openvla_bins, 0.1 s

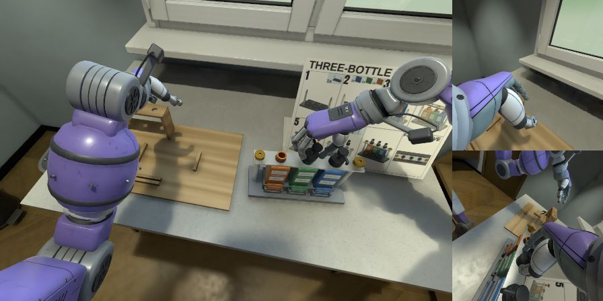R 202 6 490, 0 59 81, -99 -13 9, 29, tips 15 23 124, 24 65 125, 6 69 125, -10 40 66. L -133 -132 498, 47 11 88, 67 60 -43, 27, tips 15 -18 124, 15 -76 126, 7 -44 74, -10 -40 66. Base. Head 3 54. Camera 572, 0 -58 -81

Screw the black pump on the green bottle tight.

128 128 127 128 120 117 72 128 128 128 128 131 128 128 127 128 128 128 128 128 128 128 128 128 128 70 128 128 128 128 128 128 128 128 128 128 128 128 128 128 128 128 128
